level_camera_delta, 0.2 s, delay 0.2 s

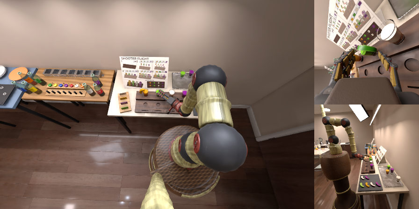R 48 895 520, -51 48 71, 61 79 -9, 81. Camera 1023, 0 90 44, 100 0 0

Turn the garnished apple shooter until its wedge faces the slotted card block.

R501465495496453463500
